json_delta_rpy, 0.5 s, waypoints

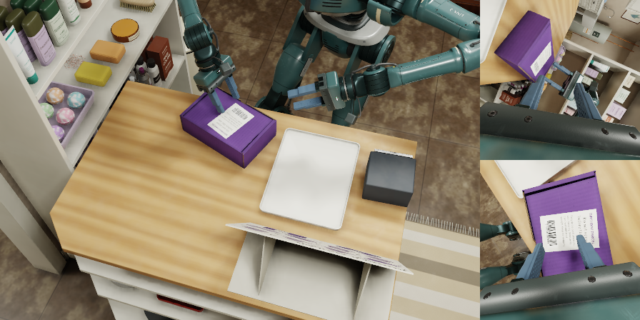R 535 -1 936, 0 41 -91, 100 2 1, 56. L 466 179 1004, 60 -74 -30, 31 -14 94, 50. Base. Camera 1246 690 2051, -42 -39 -82, -63 77 -4

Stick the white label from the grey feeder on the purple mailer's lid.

{"right": {"position": {"x": 0.5, "y": -93.7, "z": 54.1}, "rotation": {"roll": 0.0, "pitch": -0.1, "yaw": 0.0}, "grip": 0.64}, "left": {"position": {"x": -0.2, "y": -0.5, "z": -0.1}}}
